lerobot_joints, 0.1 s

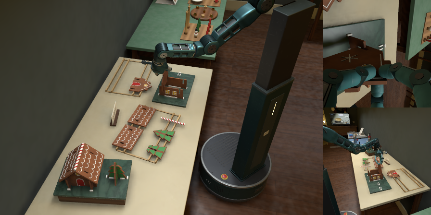R joints -72 46 55 -17 -91 146, 341 425 180, 40 -59 -71, -4 -78 63, 7, tips 0 -11 150, 10 6 150, -11 7 150. Torso joints 813. Base. Camera -910 1323 1284, 60 -42 -68, -58 -82 0
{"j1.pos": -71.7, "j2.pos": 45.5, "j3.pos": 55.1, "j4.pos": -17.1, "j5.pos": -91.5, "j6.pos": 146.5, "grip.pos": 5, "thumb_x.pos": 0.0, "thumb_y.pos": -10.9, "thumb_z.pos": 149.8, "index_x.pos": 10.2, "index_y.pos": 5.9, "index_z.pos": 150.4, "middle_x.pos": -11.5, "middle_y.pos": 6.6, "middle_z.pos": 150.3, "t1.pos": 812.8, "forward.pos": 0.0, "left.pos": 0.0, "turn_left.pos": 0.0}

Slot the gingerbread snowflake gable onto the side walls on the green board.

{"j1.pos": -71.7, "j2.pos": 45.3, "j3.pos": 54.9, "j4.pos": -17.0, "j5.pos": -90.9, "j6.pos": 146.6, "grip.pos": 0, "thumb_x.pos": -1.0, "thumb_y.pos": -8.8, "thumb_z.pos": 148.8, "index_x.pos": 3.2, "index_y.pos": 7.9, "index_z.pos": 147.7, "middle_x.pos": -1.5, "middle_y.pos": -2.4, "middle_z.pos": 143.3, "t1.pos": 812.8, "forward.pos": -0.2, "left.pos": 0.0, "turn_left.pos": 0.0}
